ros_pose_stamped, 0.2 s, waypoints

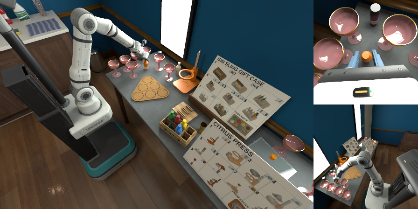R 624 80 106, 54 24 -81, 40 -91 -1, 38. Base. Camera 9 -796 857, 40 47 -79, 77 -64 0
pose: {position: {x: 0.6238, y: 0.0798, z: 0.1059}, orientation: {x: -0.930, y: -0.196, z: -0.302, w: 0.067}}
gripper: {position: 0.0382}
base: {forward: 0.0000, left: 0.0000, turn_left: 0.000}

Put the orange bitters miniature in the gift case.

pose: {position: {x: 0.6238, y: 0.0800, z: 0.1060}, orientation: {x: -0.930, y: -0.196, z: -0.302, w: 0.067}}
gripper: {position: 0.0002}
base: {forward: 0.0002, left: 0.0000, turn_left: 0.001}
